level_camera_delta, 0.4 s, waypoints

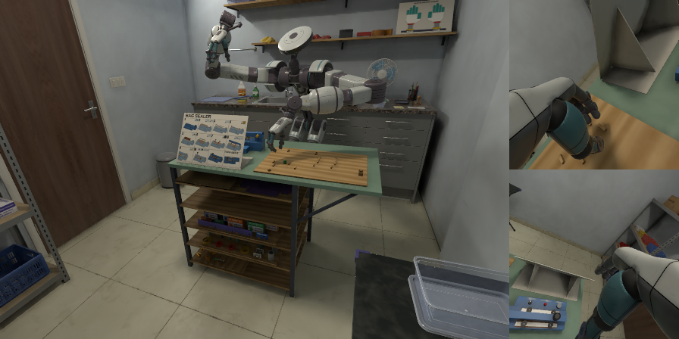R -211 25 1713, 1 100 0, -61 0 -79, 119, tips 21 -14 152, 30 130 154, 6 130 155. L 107 485 1371, 0 100 0, 76 0 65, 35, tips 21 -30 153, 34 -86 154, 9 -86 154. Base. Camera 1395, -2 41 91, 100 4 0

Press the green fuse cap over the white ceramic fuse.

R500500500500500500500t500500500 L539507449500485500501t500500500i500500500 B500500500
